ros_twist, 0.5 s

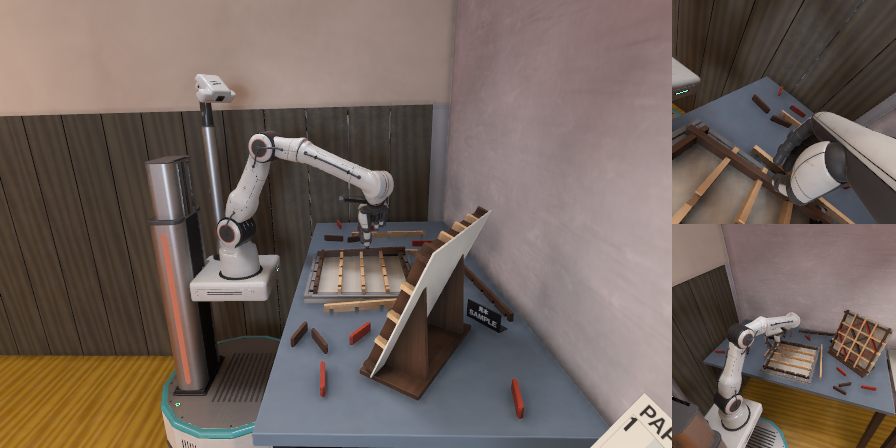R 560 -36 76, -1 9 -100, -4 100 9, 13, tips 21 49 176, 34 84 178, 9 84 178, -14 57 93, -31 56 82. Base. Camera 504 -1375 554, -4 96 -29, 100 3 -3

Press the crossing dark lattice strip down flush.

twist: {linear: {x: 0.028, y: 0.007, z: -0.030}, angular: {x: 0.00, y: 0.00, z: 0.00}}
gripper: {position: 0.013}
thumb: {thumb_x: 0.000, thumb_y: 0.000, thumb_z: 0.000}
index: {index_x: 0.000, index_y: 0.000, index_z: 0.000}
middle: {middle_x: 0.000, middle_y: 0.000, middle_z: 0.000}
ring: {ring_x: 0.000, ring_y: -0.001, ring_z: 0.003}
little: {little_x: -0.001, little_y: -0.002, little_z: 0.006}
cmd_vel: {linear: {x: 0.000, y: 0.000}, angular: {z: 0.000}}
